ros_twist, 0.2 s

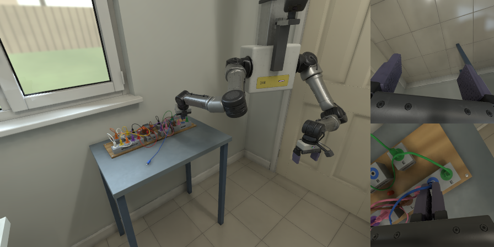R 31 -563 898, -53 0 -85, -5 100 3, 5. L 448 8 765, 0 0 -100, 0 -100 0, 94. Base. Camera 1133 -692 1371, -90 12 -43, 15 99 -5

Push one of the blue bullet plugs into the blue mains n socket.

right_twist: {linear: {x: -0.001, y: 0.000, z: -0.031}, angular: {x: 0.00, y: 0.00, z: 0.00}}
right_gripper: {position: 0.000}
left_twist: {linear: {x: 0.000, y: 0.000, z: 0.000}, angular: {x: 0.00, y: 0.00, z: 0.00}}
left_gripper: {position: 0.094}
cmd_vel: {linear: {x: 0.000, y: 0.000}, angular: {z: 0.00}}
